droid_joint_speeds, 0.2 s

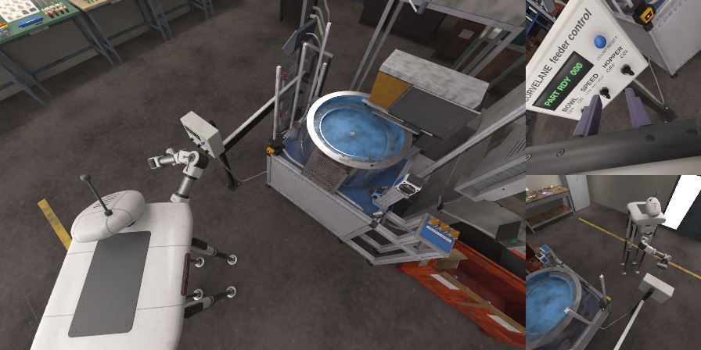R joints 37 113 -105 121 -125 108 -18, 760 1 130, 60 -66 -45, -79 -39 -47, 36. Torso joints 659. Base. Camera -49 -494 1235, 47 -2 -88, -7 -100 -1

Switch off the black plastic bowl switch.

[-0.74, -0.18, -0.68, -0.45, -0.53, 0.24, 0.19, 0.67, 0.000, 0.000, 0.000, 0.00]
